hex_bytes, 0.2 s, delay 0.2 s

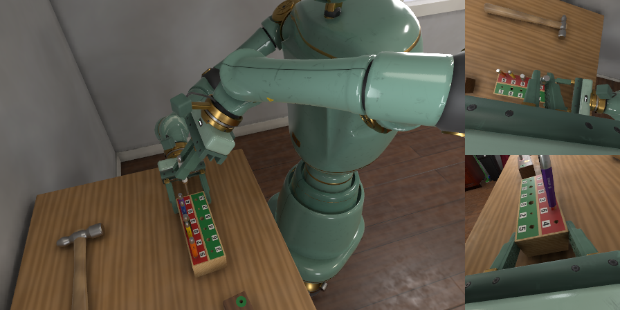R -120 587 436, 29 39 -87, -95 0 -32, 70. L -111 411 384, -59 78 -20, -32 0 95, 9. Camera 620, -3 70 71, 100 4 0

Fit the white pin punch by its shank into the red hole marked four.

80080080080080080074F72C86B941800800800FF5
